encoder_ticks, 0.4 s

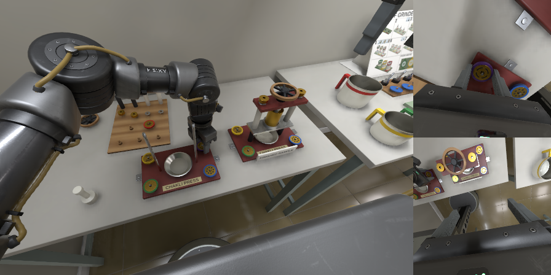R joints -1 147 19 107 -80 58 124, 358 -428 409, 0 0 -100, 0 -100 0, 110. L joints 101 -16 -111 75 -69 16 -68, 486 -93 30, 0 0 -100, -94 -34 0, 45. Torso joints 666. Base. Camera 124 -19 536, 61 -15 -78, -24 -97 0
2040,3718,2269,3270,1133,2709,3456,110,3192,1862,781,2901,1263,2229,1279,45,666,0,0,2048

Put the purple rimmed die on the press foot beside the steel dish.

2040,3718,2269,3270,1133,2709,3456,110,3191,1861,781,2900,1263,2230,1278,59,666,0,0,2048
